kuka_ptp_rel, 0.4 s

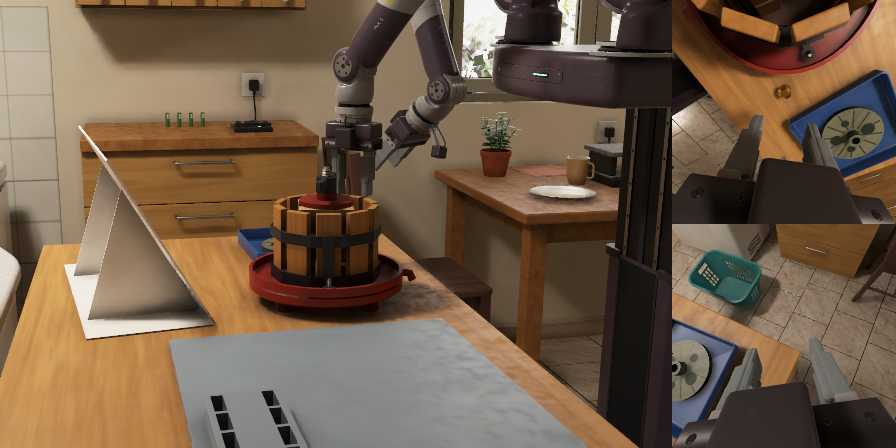R joints 55 33 68 100 0 -65 0, 247 -458 163, 40 -56 -73, -82 -58 0, 54. L joints -50 63 25 52 -1 40 100, 386 -193 157, 0 1 -100, 77 -64 -1, 46. Torso joints 961. Base. Camera 782 1371 465, -22 -95 -23, -97 23 1

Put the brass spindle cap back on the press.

R: PTP_REL {A1 0.14, A2 0.01, A3 0.03, A4 0.00, A5 -0.12, A6 -0.05, A7 -0.03}
L: PTP_REL {A1 0.03, A2 16.29, A3 -4.24, A4 -10.98, A5 0.26, A6 -1.09, A7 0.09}
